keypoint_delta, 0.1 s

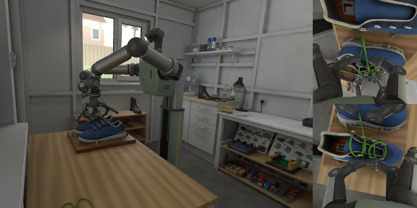R -406 318 1206, 41 82 -39, -70 1 -72, 0, tips 0 -8 129, 23 100 132, 0 7 131, -23 97 134. L -333 300 1136, 11 96 26, -81 24 -53, 15, tips 0 17 129, 23 -102 130, 0 -16 131, -23 -102 129. Base. Camera 1216, 1 17 99, 100 -5 0

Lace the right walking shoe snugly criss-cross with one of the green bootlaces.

R500500500t500501499i500501500m500498499r500503498 L479504517527500485519499480t500500500i500500500m500500500r500500500 B500500500
